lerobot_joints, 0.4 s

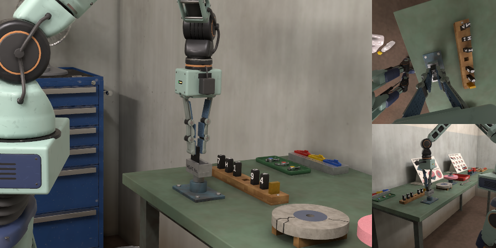R joints -17 40 37 104 -32 47 -44, 376 347 967, 0 -1 -100, 91 42 0, 15. Torso joints 433. Base. Camera 257 -1061 1287, 6 98 -19, 100 -6 3
{"j1.pos": -17.4, "j2.pos": 40.3, "j3.pos": 37.0, "j4.pos": 103.6, "j5.pos": -32.5, "j6.pos": 47.3, "j7.pos": -44.3, "grip.pos": 11, "t1.pos": 432.9, "forward.pos": 0.0, "left.pos": 0.0, "turn_left.pos": 0.0}

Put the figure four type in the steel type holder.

{"j1.pos": -17.5, "j2.pos": 40.3, "j3.pos": 36.9, "j4.pos": 103.8, "j5.pos": -32.5, "j6.pos": 47.2, "j7.pos": -44.2, "grip.pos": 25, "t1.pos": 432.9, "forward.pos": 0.0, "left.pos": 0.0, "turn_left.pos": 0.0}
